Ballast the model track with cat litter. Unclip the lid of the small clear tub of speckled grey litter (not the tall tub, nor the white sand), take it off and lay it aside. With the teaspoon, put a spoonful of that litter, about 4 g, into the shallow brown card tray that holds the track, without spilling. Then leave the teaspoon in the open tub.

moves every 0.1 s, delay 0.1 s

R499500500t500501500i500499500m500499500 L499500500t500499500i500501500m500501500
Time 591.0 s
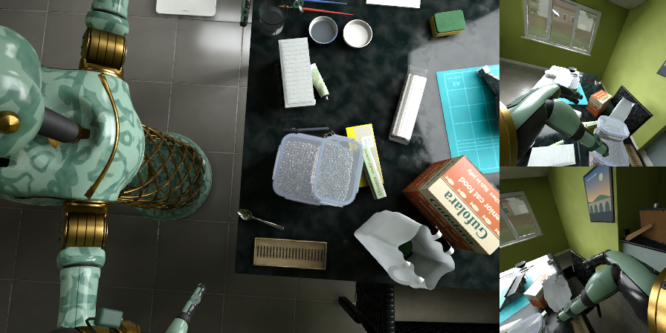C583 R492640211567554551560500420081t513490603i518589604m503590605e428665186 L510659335520550416403497476080t513510603i518411604m503411605e439672384

R506510504497496496500t500509501i500491501m500491500 L507510494503500493500t500491501i500509501m500509500
R517527510492491490500t500511501i500487501m500488500 L519526485507501483500t500489501i500513501m500512500
R525538513489488486500t500514501i500487501m500488500 L526536480509502477500t500486501i500513501m500512500
R526540514489487485500t500512500i500489500m500488500 L527538478509501475500t500488500i500511500m500512500
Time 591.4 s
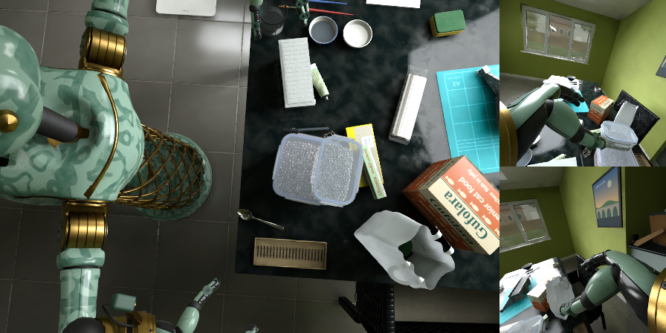C583 R497647215568551552566487426068t513499604i518578605m503580605e427670184 L516666331528552419404515477067t513501605i518422605m503420605e439674385

R522535513490488487500t500505500i500498500m500499500 L523533480508501477500t500495500i500502500m500501500
R516528511491491489500t501516499i500490499m500495499 L516526484507502481500t501484499i500510499m500505499
R513523509492493490500t500504500i500498500m500498500 L513523487506502484500t500496500i500502500m500502500
R512521509493494491500t501514498i500491499m500493499 L512521488505502486500t500486498i500509499m500507499
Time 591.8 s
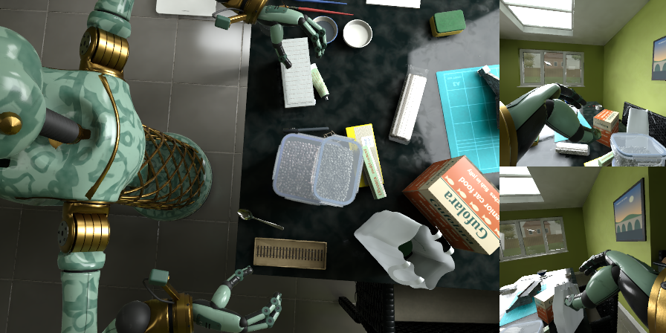C583 R507661220569546556572464441045t513512605i518568605m503573605e423681181 L527680323542550425413547483045t513487605i518432605m503427605e443677384

R510518508494496493500t500495500i500502500m500498500 L511518490505501489500t499505500i500498500m500502500
R508515506495497495500i500503500 L510514492504501490500i500497500e516521495
R508513505496497495500e501502500 L508512493503501491500e514528494
R508512505496497494500 L508513493503500492500e512532492
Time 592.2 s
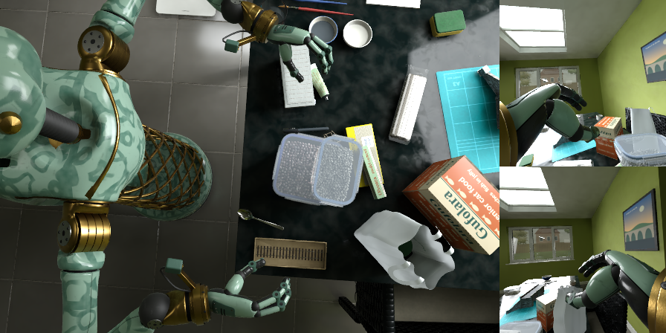C583 R512669223570544557571452449045t513511604i518569605m503570605e422684181 L532687318548548427422562489045t512489604i518431605m504431605e450684383

R507513506496497494500 L508513494503500491500e512533490
R508514506495497495500 L509514493503500490500e511536487
R512519507493496492500 L513520491505500488500e512544480
R516525509492496490500 L517526488506501484500
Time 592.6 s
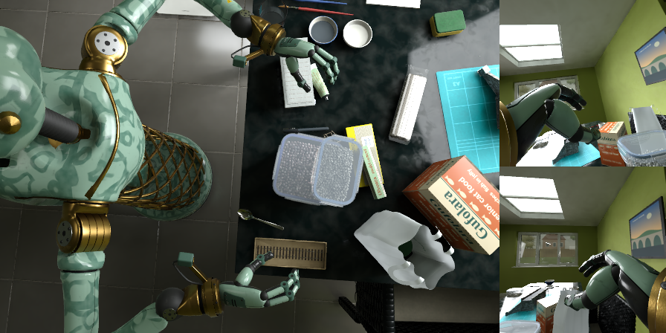C583 R516675225571541557568442456048t513509604i518570605m503570605e424685181 L537693315555544429432573493048t512491604i518430605m503430605e455699379

R518528511491495489500 L520529486506501482500
R518528512490495488500 L520530485507501482500
R517529512490495488500 L519529485507501482500
R516526512491496488500 L518527485507501482500
